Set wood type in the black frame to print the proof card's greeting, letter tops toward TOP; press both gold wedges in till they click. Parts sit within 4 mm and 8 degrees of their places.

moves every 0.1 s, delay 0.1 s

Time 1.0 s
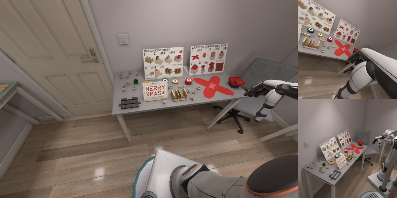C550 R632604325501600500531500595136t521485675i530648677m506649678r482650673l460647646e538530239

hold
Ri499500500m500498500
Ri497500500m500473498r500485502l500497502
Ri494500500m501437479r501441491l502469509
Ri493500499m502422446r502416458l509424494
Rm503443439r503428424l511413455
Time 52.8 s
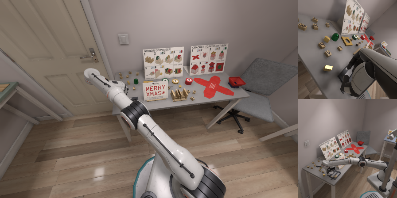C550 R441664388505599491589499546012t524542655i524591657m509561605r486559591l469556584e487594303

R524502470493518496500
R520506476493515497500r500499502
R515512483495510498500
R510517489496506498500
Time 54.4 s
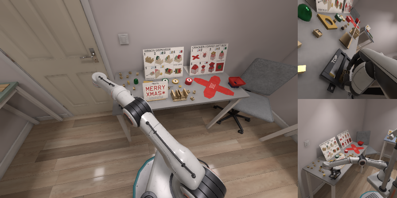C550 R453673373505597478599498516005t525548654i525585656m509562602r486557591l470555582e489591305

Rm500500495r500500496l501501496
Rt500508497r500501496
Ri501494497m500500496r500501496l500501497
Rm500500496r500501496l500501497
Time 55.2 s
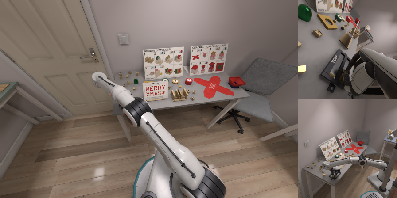C550 R453673373505597478599498515005t524547655i525585656m509562592r486558582l469558574e489591305

R504494499m500502498r499502498l500501498
R504492499
R503491499505500501500
R503492498510500501500
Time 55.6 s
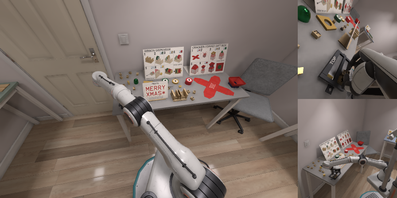C550 R454671374505598479599498516005t524547655i525585656m509564589r486560580l469559572e490589304

R503494495516500502500
R502497494520500503500
R502498493521500504500
R502499493521500504500
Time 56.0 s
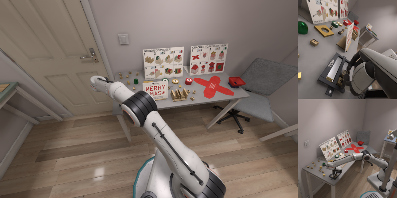C550 R455670374501600503599499515005t524547655i525585656m509564589r485560580l469559572e493573297

R501498495515500502500
R500498497506500501500
hold
R502499500
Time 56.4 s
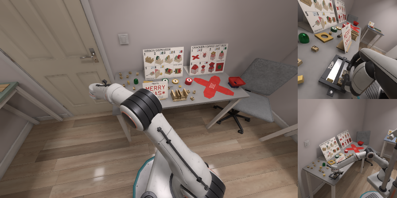C550 R454670373497598520599500515005t524547655i525585656m509564589r485560580l469559572e496563289

hold
hold
hold
R501499500
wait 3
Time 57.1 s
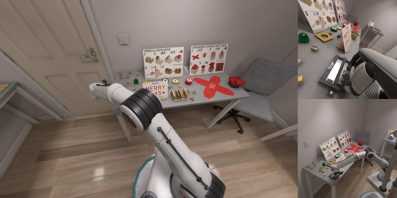C550 R455670373497598520599500515005t524547655i525585656m509564589r485560580l469559572e496563290

R501500500499501499500
R501502500498503499500
R500504500498503499500
R500504500
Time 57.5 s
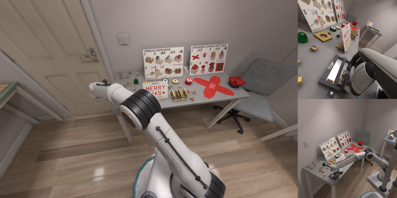C550 R455670373499598518599499512005t524547655i525585656m509564589r485560580l469559572e495565291

R500502501
R501502502
R501501502501500501500
R501499501503500501500
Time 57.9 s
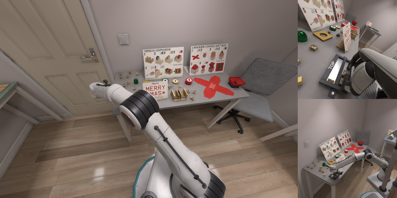C550 R455672374499598518599498512005t524547655i525585656m509564589r485560580l469559572e494567292

R501499499507500501500
R501501496512500502500
R501502495514500502500t502508496r500501499
R501501494513499502500
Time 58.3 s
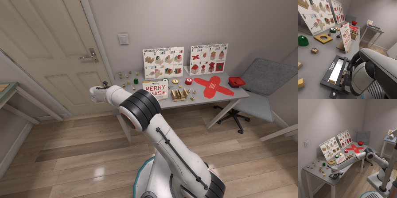C550 R455672374497595530599500512005t524548655i525585656m509564589r485560580l469559572e495564289

R500502496508500502500
R499502497503500501500
R498501498
R496500498
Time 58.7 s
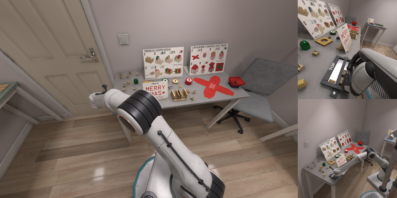C550 R454673374494592540599501512005t525548654i525585656m509564589r486561579l469559572e495561286

R497499499498500499500
R499500500
R501500500498501500500
hold
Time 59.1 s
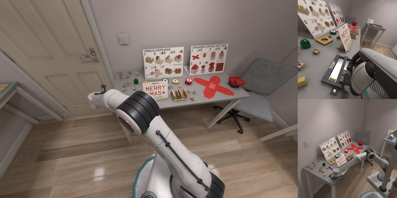C550 R453674373496593538599500512005t525548654i525585656m509564589r486561579l469559572e494562286

hold
hold
Rt500503499i500497499
R500499499t500499500i500501500
hold
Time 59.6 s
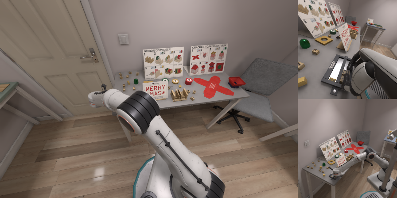C550 R453674373496593537599500512005t525548654i525585657m509564589r486561579l469559572e494562287

R500498499t500498500i500502500
R501497500t500495500i499505500m500499504r500499502l500499502
R501494500500499500500t500492500i499508500m500498509r501495505l501497507
R504488500500498500500t499493500i499507500m500497511r500497509l501498505
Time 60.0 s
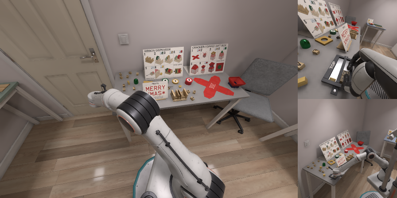C550 R453673373495593537599500512010t525545654i525589657m509563591r486560580l469559573e494562287

R509481500499496500500m500499510r500499505l502497505
R521474503497490500500m499500507r500500504l501499506
R532471505495484499500r500500503
R542470507493479498500m500501503
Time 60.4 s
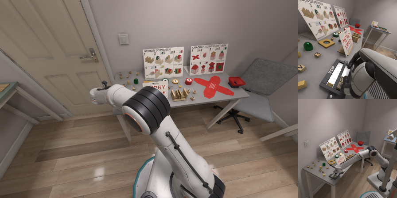C550 R459664374492594533597500523018t524539654i524594657m509561603r486557588l470555581e500555284

R546471508493477497500r500500503l500500502
R549472510493477496500r500500503l500500502
R550474511494477496500r500500503
R550478512495478496500r500500503
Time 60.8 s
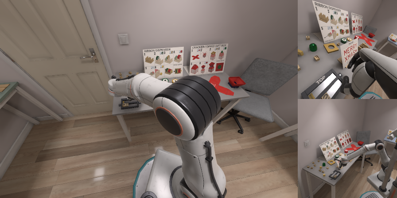C550 R478653378487597519583501555018t524539654i524595657m509562605r486557592l469555584e519541276

R551480512495479495500
R551482514496481495500
R550484515497482495500
R551487516497483495500
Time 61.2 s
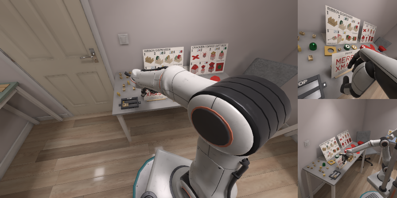C550 R497645383488599509564501576018t524539654i524595657m509562605r486557594l469555585e534534269

R551489517498484495500
R552491518499485495500
R552493519499485495500
R551495519499486496500
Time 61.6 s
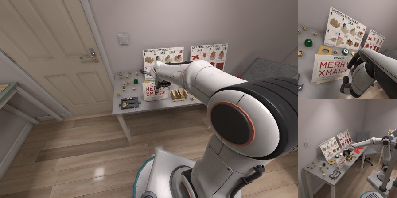C550 R522641392495600502540501592018t524539654i524595657m509562605r486557594l469555585e541533267

R551496520499487496500
R552498520500488496500
R551499520500488496500
R551501519500488495500
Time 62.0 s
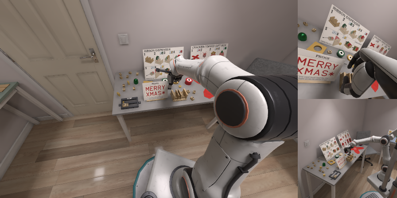C550 R544640401500600499521501598018t524539654i524595657m509562605r486557594l469555585e546534272

R551502520501488495500
R551504520501488496500
R550506519501488496500
R549510519501488496500
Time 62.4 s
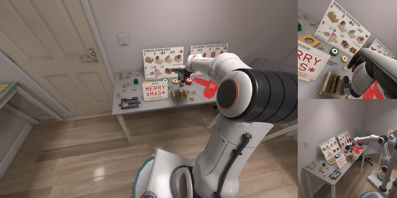C550 R563641409507600499505500600018t524539654i524595657m509562605r486557594l469555585e552537281

R547513518501488496500
R545519516502486496500
R540524512502486496500
R530531507502487496500
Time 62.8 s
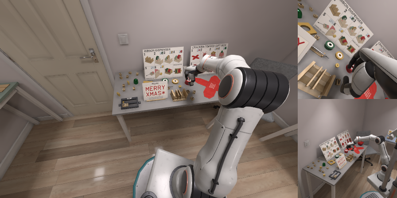C550 R587648418513599502482500598018t524539654i524595657m509562605r486557594l469555585e561544291

R518535502502487496500
R507539497502489496500
R500539494502491497500
R496535494501494498500
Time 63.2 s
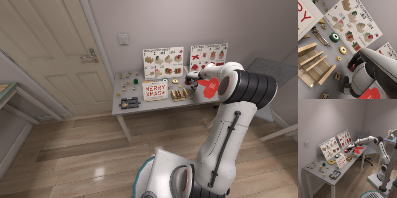C550 R594664420519598507465500594018t524539654i524595657m509562605r486557594l469555585e568551299

R497529495501496499500
R498520497
R499514498
R499506499
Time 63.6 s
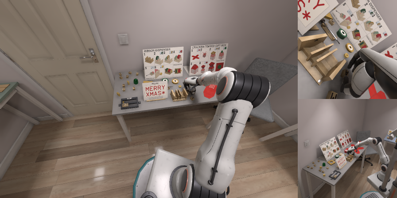C550 R593675418520598508460500592018t524539654i524595657m509562605r486557594l469555585e569555302

hold
hold
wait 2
R499499499
hold
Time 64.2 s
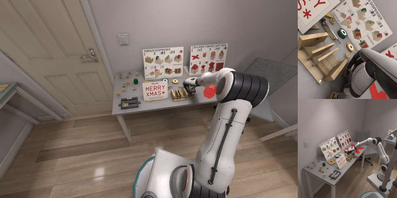C550 R593677418520598508460500592018t524539654i524595657m509562605r486557594l469555585e569555303

R499499499
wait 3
Rt501505500i501494500
Rt500511500i501489500
Rt500502500i500498499m500500499r500500499
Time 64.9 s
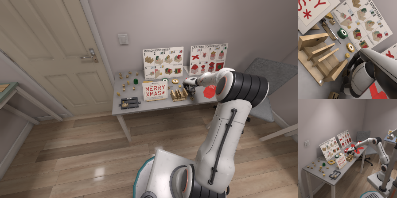C550 R593677418520598508460500592017t524539654i524594657m509562605r486557594l469555585e569555303

Rt500496500i500499500m499500500r499500500
Rt501499499i501497498m500500499r500500499l501500499
Rt501502499i501495499m500500496r500501497l501501497
Rt501505499i501494498m500500495r500500496l501501496
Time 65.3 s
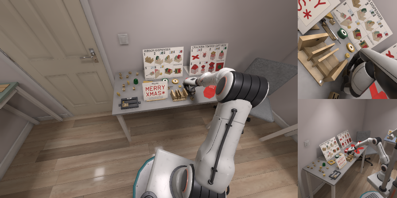C550 R593677418520598508460500592013t524541654i525589656m509562605r486557594l470555585e569555303

Rt500502500i499500500m500500502r500500501l500500501
Rt500504499i500497499m500500502r500500501l500499501
Rt500506498m500500498r500501497l500500498
R500494499i501495498m500500495r500500496
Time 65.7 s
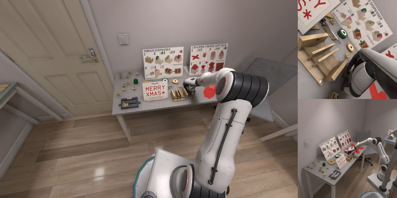C550 R593677418520598508460500592011t524542654i525588656m509562604r486557592l470556583e569555303

R501484500500502500500t501507498i501494498r500500496l501501496
R503473500500507500500i501493497m500500496r500500496l501501497
R506465500500513500500t501508498m500500496l501501497
R507463500499516500500i501492496m500500496r499501496l500501497
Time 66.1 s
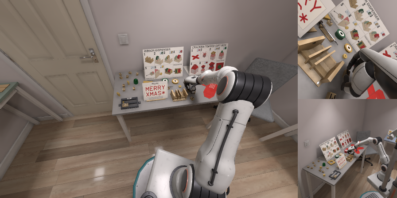C550 R593671418520598508465500594011t524543655i525588657m509562598r486557587l470557579e568553300

R506465501498517500500t500508497m500500496r499501496l500501497
R504468500498518500500m500500496r500501496l500501497
R502471499499518500500
R499473498499519500500i501492497m500501497r500502498l500501498
